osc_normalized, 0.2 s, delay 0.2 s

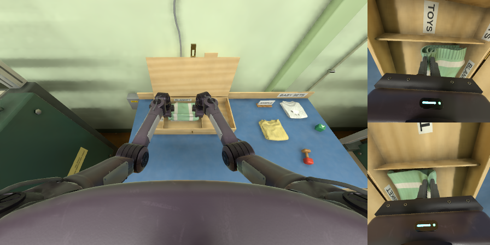R 642 -92 77, 18 8 -98, -98 2 -18, 8. L 642 98 77, 18 -9 -98, 98 1 18, 7. Base. Head 0 57. Camera 127 0 785, 54 0 -84, 0 -100 0

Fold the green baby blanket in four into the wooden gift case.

[-0.060, 0.000, -0.067, 0.002, 0.046, 0.000, 0.91, -0.060, 0.004, -0.068, 0.000, 0.046, 0.000, 0.92, 0.000, 0.000, 0.000, 0.000, 0.000]
